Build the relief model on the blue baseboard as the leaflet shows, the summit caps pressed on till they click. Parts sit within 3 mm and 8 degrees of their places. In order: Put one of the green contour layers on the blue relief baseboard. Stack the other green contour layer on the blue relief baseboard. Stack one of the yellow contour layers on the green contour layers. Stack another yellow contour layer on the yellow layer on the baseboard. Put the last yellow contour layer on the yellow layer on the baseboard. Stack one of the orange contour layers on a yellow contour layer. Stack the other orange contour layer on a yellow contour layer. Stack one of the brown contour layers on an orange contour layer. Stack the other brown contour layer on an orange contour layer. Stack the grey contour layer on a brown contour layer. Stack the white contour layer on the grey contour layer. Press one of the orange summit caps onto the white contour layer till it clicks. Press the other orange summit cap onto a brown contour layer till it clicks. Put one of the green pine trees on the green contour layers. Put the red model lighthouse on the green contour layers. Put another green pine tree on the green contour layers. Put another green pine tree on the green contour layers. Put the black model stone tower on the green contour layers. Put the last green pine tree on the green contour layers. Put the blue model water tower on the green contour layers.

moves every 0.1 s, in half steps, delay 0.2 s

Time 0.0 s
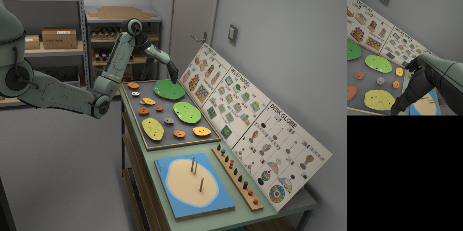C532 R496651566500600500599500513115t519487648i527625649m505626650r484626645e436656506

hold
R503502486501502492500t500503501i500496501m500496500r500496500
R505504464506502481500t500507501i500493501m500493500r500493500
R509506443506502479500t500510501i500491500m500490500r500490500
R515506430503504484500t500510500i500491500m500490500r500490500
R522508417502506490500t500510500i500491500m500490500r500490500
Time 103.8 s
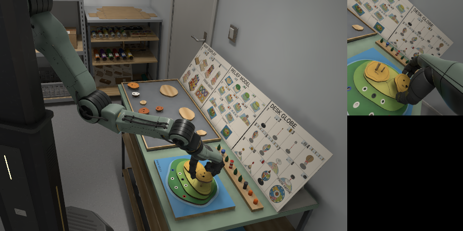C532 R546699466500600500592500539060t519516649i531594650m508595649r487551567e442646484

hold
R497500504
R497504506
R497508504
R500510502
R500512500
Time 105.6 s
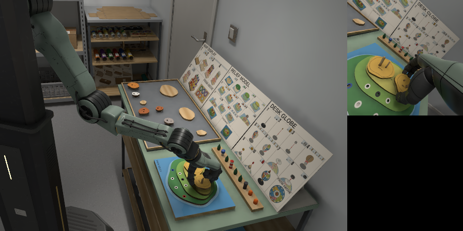C532 R546709467500600500592500539060t519516649i531595650m508595650r487551567e442646485

hold
Rt500509499i499495499m500496499
Rt499500500i500499500m500499500
Rt500499500i500501500m500501500
hold
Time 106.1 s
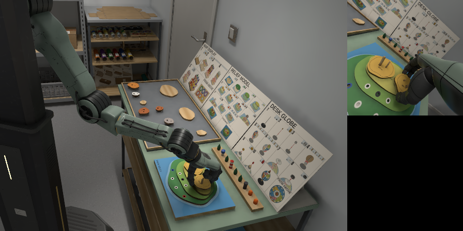C532 R546709467500600500592500539061t519514649i531595650m508595650r487551567e442646485

Rt501500500i500501500m500501500
Ri500502500m500501500
Rt500496500i500505500m500506500r500500501
Rt500494500i500507500m500507500r500498506
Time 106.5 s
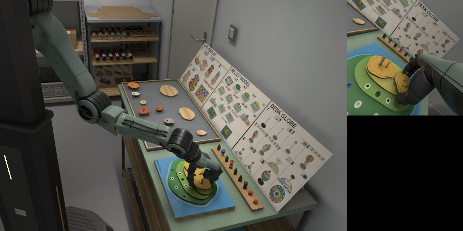C532 R546709467500600500592500539064t519513649i531597650m508597650r487551567e442646485

Rt500496500i500505500r500497508
Rr500498508
Rr500499506
Rr500500504
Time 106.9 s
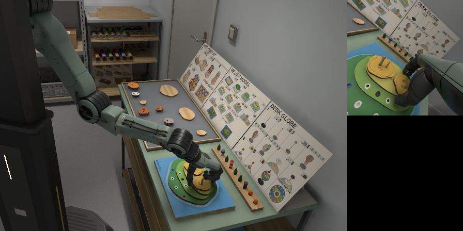C532 R546709467500600500592500539076t519509649i531603650m508603650r487549575e442646485

hold
Rt500501500
R497490506
R493474517
R486472534
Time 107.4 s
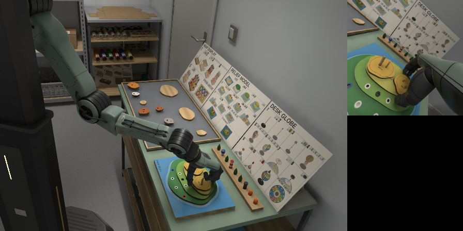C532 R546709467500600500592500539075t519509649i531603650m508603650r487549579e441646485

R473484556500496500500
R465494577500494500500
R463500591502494500500
R460502596502494502500
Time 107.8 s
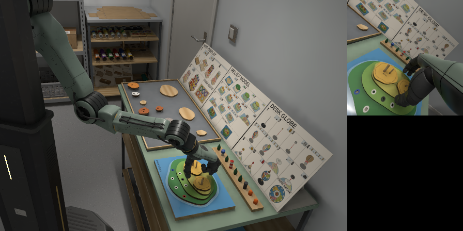C532 R542704476500600500592500540075t519509649i531603650m508603650r487549579e434652492

R457500598500494502500
R457500598500494500500
R457502598502492500500
R458502596502492500500
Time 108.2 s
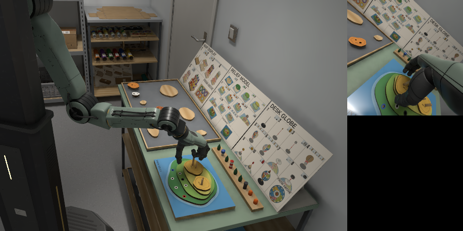C532 R533704498500600499590500544075t519509649i531603650m508603650r487549579e423658501

R458500596502494500500
R460500596502494502500
R460502596502494502500
R457500598502494500500
